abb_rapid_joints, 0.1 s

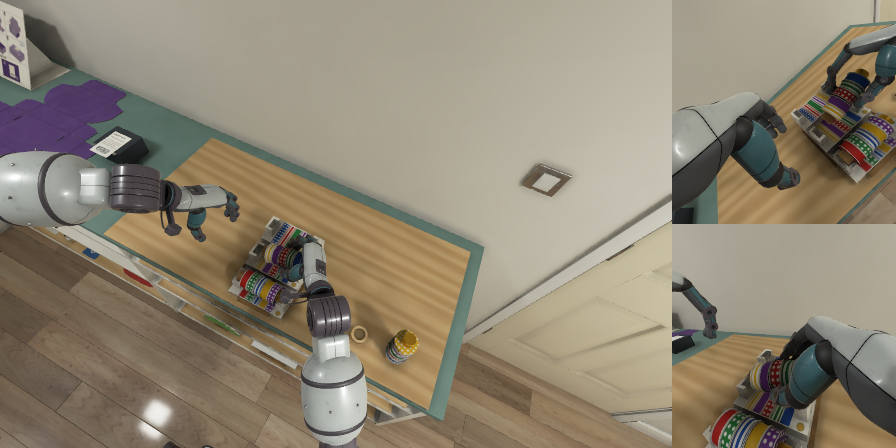R joints 32 22 -21 121 37 -58 38, 649 4 142, 14 69 -71, 96 9 27, 52, tips 22 20 153, 30 93 155, 6 93 155. L joints 91 65 -74 129 55 -70 51, 610 199 213, 0 0 -100, -96 27 0, 74, tips 22 -11 153, 30 -104 155, 5 -105 155. Torso joints 509. Base. Camera 280 -222 944, 55 16 -82, 42 -90 10
T_ROB_R: MoveAbsJ [32.2,21.7,-20.5,121.5,37.4,-57.7,38.3], vmax, fine, tool0;
T_ROB_R: g_MoveTo 52.2;
T_ROB_R: Set_thumb [21.6,20.3,153.3];
T_ROB_R: Set_index [29.5,92.9,154.7];
T_ROB_R: Set_middle [5.8,92.8,154.5];
T_ROB_L: MoveAbsJ [90.6,64.5,-73.8,129.3,55.3,-70.1,51.5], vmax, fine, tool0;
T_ROB_L: g_MoveTo 73.6;
T_ROB_L: Set_thumb [21.8,-10.5,153.5];
T_ROB_L: Set_index [29.8,-104.3,154.6];
T_ROB_L: Set_middle [5.4,-104.7,154.7];
Set_torso [509.2];
Set_base [0.0,0.0,0.0];

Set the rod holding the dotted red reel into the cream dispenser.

T_ROB_R: MoveAbsJ [29.3,17.8,-20.3,118.3,38.2,-50.6,38.5], vmax, fine, tool0;
T_ROB_R: g_MoveTo 37.0;
T_ROB_R: Set_thumb [22.6,33.4,151.4];
T_ROB_R: Set_index [29.2,84.8,153.6];
T_ROB_R: Set_middle [6.1,87.9,153.4];
T_ROB_L: Set_thumb [21.6,-10.2,153.6];
T_ROB_L: Set_index [29.8,-104.6,154.6];
T_ROB_L: Set_middle [5.5,-104.9,154.9];
